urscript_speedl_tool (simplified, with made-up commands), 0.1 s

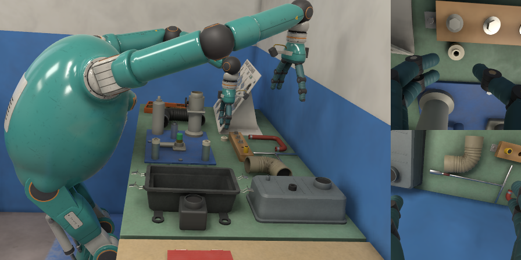R 308 270 1242, 0 100 0, -34 0 94, 126, tips 0 -75 146, 12 74 147, -12 74 147. L 158 498 1584, 0 100 0, 9 0 -100, 40, tips 0 29 146, 12 -28 146, -12 -28 147. Base. Camera 572, 2 32 95, 100 -7 0

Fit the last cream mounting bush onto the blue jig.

right: speedl(in_tool([0.000, 0.000, 0.000, 0.00, 0.00, 0.00]), a=5)
right: rq_move(0)
right: set_thumb([0.000, 0.000, 0.000])
right: set_index([0.000, 0.000, 0.000])
right: set_middle([0.000, 0.000, 0.000])
left: speedl(in_tool([-0.003, 0.009, 0.070, 0.00, 0.00, 0.00]), a=5)
left: rq_move(174)
left: set_thumb([0.000, 0.000, 0.000])
left: set_index([0.000, 0.000, 0.000])
left: set_middle([0.000, 0.000, 0.000])
set_base([0.000, 0.000, 0.00])
